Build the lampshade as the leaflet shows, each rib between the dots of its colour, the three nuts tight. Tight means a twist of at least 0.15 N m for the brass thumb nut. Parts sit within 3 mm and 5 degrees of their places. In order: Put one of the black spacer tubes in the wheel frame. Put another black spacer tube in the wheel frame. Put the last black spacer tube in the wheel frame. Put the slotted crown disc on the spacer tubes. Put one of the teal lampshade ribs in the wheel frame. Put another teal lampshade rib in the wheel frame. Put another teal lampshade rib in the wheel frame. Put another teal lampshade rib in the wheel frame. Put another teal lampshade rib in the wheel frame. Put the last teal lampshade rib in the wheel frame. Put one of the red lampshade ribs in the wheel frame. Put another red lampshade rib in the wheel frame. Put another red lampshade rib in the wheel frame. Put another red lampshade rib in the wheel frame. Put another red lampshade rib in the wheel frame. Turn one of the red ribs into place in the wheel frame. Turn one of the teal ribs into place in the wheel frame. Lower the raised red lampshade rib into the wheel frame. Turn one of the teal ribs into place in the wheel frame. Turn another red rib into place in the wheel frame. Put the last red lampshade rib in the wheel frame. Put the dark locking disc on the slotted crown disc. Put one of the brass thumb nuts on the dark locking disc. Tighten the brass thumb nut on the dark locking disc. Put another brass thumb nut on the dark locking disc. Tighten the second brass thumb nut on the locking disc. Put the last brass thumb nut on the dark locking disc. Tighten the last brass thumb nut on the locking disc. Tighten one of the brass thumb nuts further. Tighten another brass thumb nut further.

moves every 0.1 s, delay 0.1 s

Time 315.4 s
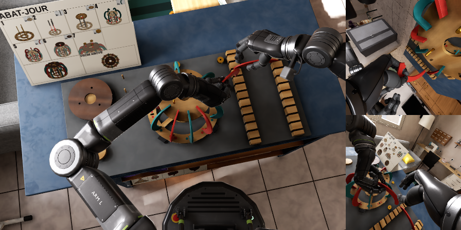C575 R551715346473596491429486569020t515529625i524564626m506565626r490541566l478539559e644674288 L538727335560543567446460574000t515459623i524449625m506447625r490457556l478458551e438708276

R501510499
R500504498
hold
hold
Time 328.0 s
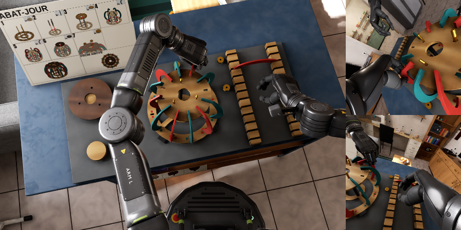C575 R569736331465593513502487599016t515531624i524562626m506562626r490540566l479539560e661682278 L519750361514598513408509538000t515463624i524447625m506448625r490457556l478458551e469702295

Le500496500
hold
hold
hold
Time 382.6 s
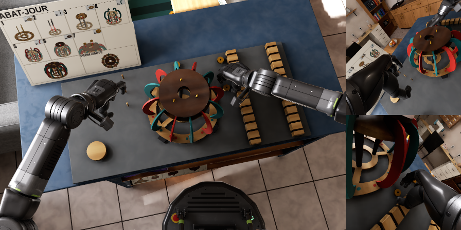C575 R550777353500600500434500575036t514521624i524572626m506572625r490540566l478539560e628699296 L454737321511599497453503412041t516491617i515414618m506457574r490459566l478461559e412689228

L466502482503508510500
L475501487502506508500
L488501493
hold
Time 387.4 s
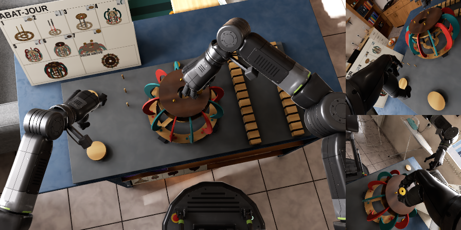C575 R520730331500600499420500441017t515530624i524560625m506562625r490542556l478542551e595688299 L442738315500600500445500416041t516491617i515414618m506457574r490459566l478461559e412690221

R501499499
hold
hold
hold
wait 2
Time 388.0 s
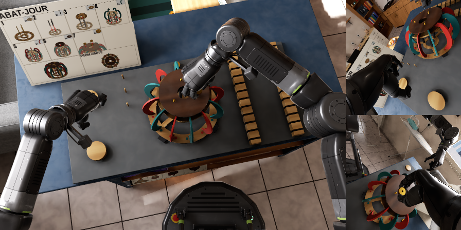C575 R519730331500600499419500441017t515530624i524560625m506562625r490542556l478542551e595688299 L442738315500600500445500416041t516491617i515414618m506457574r490459566l478461559e412690221

R502498498
hold
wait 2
R500500498
R500501497
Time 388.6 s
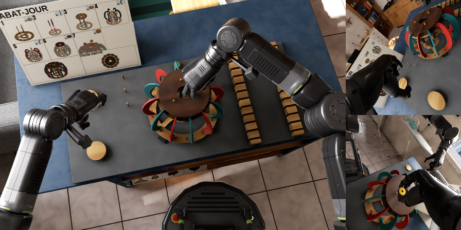C575 R520730331500600499419500441017t515530624i524560625m506562625r490542556l478542551e595688299 L442738315500600500445500416041t516491617i515414618m506457574r490459566l478461559e412690221

R501504497
R501506498
R501507499
R501508499
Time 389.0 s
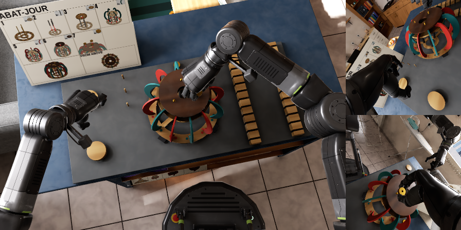C575 R519733330500600499419500441017t515530624i524560625m506562625r490542556l478542551e596690299 L442738315500600500445500416041t516491617i515414618m506457574r490459566l478461559e412690221

R501507499t500511497m500496499r500501499
R501506499
R501505499
R501504499
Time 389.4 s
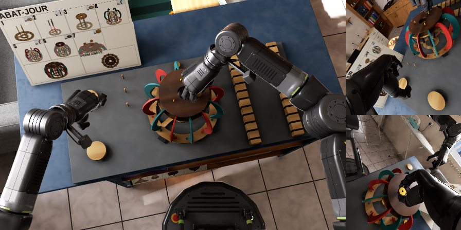C575 R519736330500600499419500441017t514530624i524560625m506563625r490543556l478542551e596691299 L442738315500600500445500416041t516491617i515414618m506457574r490459566l478461559e412690221

R501502499
R501501499
R501501498
R501501498
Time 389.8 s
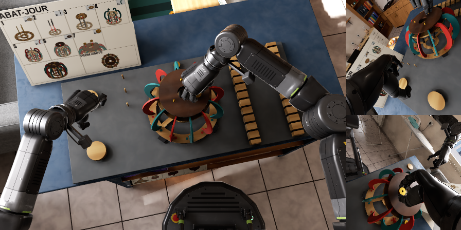C575 R519737330500600499419500441017t514530624i524560625m506563625r490543556l478542551e596692299 L442738315500600500445500416041t516491617i515414618m506457574r490459566l478461559e412690221

hold
hold
hold
R501500501501500500500t502509497
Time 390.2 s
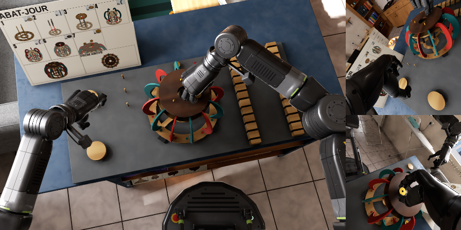C575 R519738330500600499419500441017t514530624i524560625m506563625r490543556l478542551e596692299 L442738315500600500445500416041t516491617i515414618m506457574r490459566l478461559e412690221

R501501502501503500500t502508498i499495499
R501501501501521500500e524497502
R502500501501540500500t500507499m500497499
R502499500501548501500e546483500
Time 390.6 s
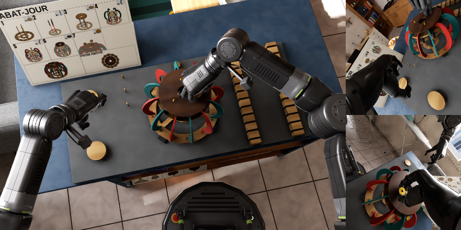C575 R519738331501600501406501466017t515530624i524561626m506562625r490543556l478542551e605691299 L442738315500600500445500416041t516491617i515414618m506457574r490459566l478461559e412691221

R502499500500545501500i499495498r500500501l500500501e532474498
R502499500500542501500t501506498
R501499500500539501500e510463495
R501499500500537501500 Le500501500
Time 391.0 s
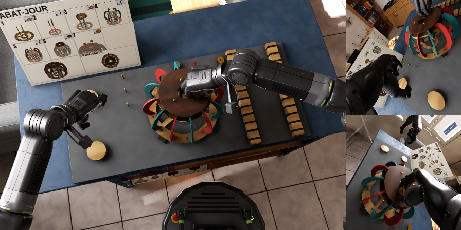C575 R519738331500600500403500526017t514529624i524561625m506563625r490543557l478542551e615679298 L442738315500600500445500416041t516491617i515414618m506457574r490459566l478461559e412690221

R502499500500535501500
R502499499500535500500e490479496
R501498499500536500500e490496500
R501499499500538500500e489513504
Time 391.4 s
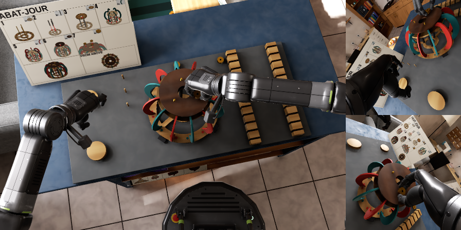C575 R519738331500600500428500570017t514530624i524561625m506563625r490543557l478542551e612670297 L442738315500600500445500416041t516491617i515414618m506457574r490459566l478461559e412691221

R501499500500544500500e479513504
R501498500500551500500
R501498500501555500500e455506500
R500498499501556500500e453527500
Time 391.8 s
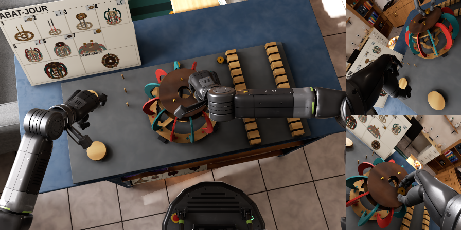C575 R519738331500600500490500600017t514529624i524561625m506563625r490543557l478542551e600674298 L442738315500600500445500416041t516491617i515414618m506457574r490459566l478461559e412690221

R501498499500556500500e451540499
R501499499499556500500
R501499499500556500500e445513487
R501499498500552500500t503507499
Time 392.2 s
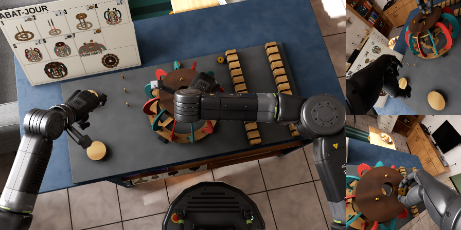C575 R519738331500600500565500576017t513529624i524560625m506563625r490543557l478542551e581685296 L442738315500600500445500416041t516491617i515414618m506457574r490459566l478461559e412690221

R501499498500533500500
R501499498500513500500t502505499i499497499
Rt500501500i500498500m500499500
R501500499500497500500t499499500i500500499m500501500
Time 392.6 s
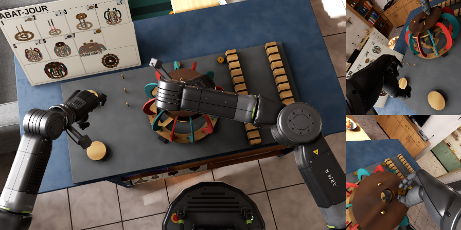C575 R520738331500600501585500553018t514529624i524561625m506563626r490543557l478542551e573687293 L442738315500600500445500416041t516491617i515414618m506457574r490459566l478461559e412691221

R501500499500478500500t499498500i500501500e516492506
R501500499500457500500t500498500i500502500m500502500
R502499499499446500500t500497500i500502500m500502500
R502499499499445500500t500496500i500503500m500504500e548504512
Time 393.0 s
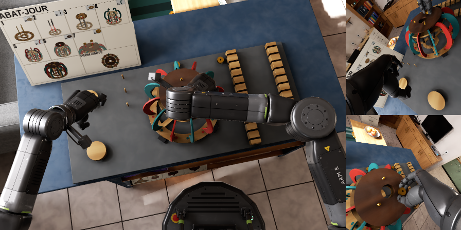C575 R519739331500600500548500588023t514527624i524563625m506566626r490543557l478542551e586684297 L442738315500600500445500416041t516491617i515414618m506457574r490459566l478461559e412691221

R501499499500445500500t500498500m500503500
R501500499500445500500i500504500r500499502l500500501
R501499499500445501500t501500500r500499504l501497503e545503502
R501499499500446501500l500499503
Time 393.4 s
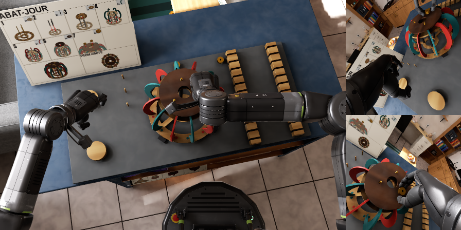C575 R519739331501600500470500596028t514525624i524567625m506568626r490542559l478541553e606686299 L442738315500600500445500416041t516491617i515414618m506457574r490459566l478461559e412691221

R501498500500449501500t501500500i499501500r500497504l501498504
R501499500499453501500t501500500r500498504l501498503e521508498
R501499501499456501500l501499503
R501498501500458501500r500500502
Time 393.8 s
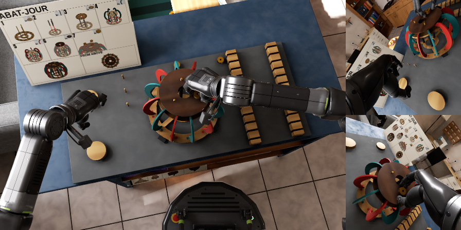C575 R520738331501600501416500554029t515525624i523568625m506568626r490539564l479538557e617689299 L442738315500600500445500416041t516491617i515414618m506457574r490459566l478461559e412690221

R501500500500459501500r500500502l500500502
R501499500500458500500r500501502
R501499499500456500500l500500501
R500499499500454500500t500504500i500496500m500495499
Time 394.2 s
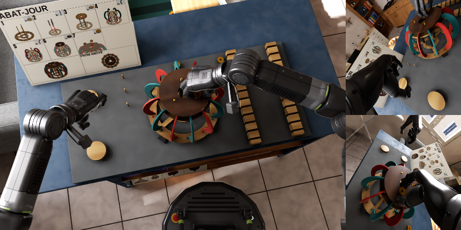C575 R520738331500600500400500496029t515525624i523568625m506569626r490540566l479538559e612696299 L442738315500600500445500416041t516491617i515414618m506457574r490459566l478461559e412690221

R501500499500450500500t500505500m500494499e452502501
R501499499500454500500i500495500e450490499
R501498499500473501500t500504500i500495500m500496500
R501497499t500499500i500495500m501496500
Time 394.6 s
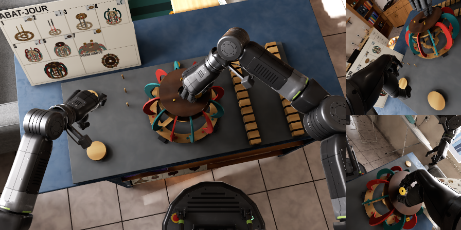C575 R519739331499600500419499441020t515528625i523563626m506562625r490540566l479539559e596695299 L441738315500600500445500416041t516491617i515414618m506457574r490459566l478461559e412690221

Ri500499500m501496501
Rt500504499i500499499m500500499
Rt501510498i500497499m499498498r500500498l500501498
R502499499501501499500t500508498i500497499m500499498r500500497l501500497
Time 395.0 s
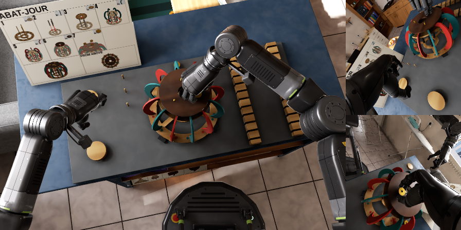C575 R519738331499600500420499441018t515528624i524562625m506562625r490540565l478539559e595695299 L442738315500600500445500416041t516491617i515414618m506457574r490459566l478461559e412690221

R501499499501518499500t500506499m500498499r500500497l501501497e521494502
R501499499500539500500t500505499r500500497l501501498
R502499499500549501500l500501498e548488501
R502499499500548501500t501506499r500501498
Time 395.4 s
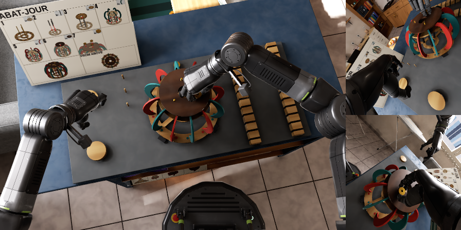C575 R520739331500600501402501481018t514529624i524562625m506562625r490540562l479540555e609692299 L442738315500600500445500416041t516491617i515414618m506457574r490459566l478461559e412690221

R501499499500544501500t502506499i499496499m500497499r500501498l500501498
R500499499500541501500t503506499m500496499r500501498
R500499499500539501500r500501498l500501498
R501499498500540500500t503507498r500501498e498480498
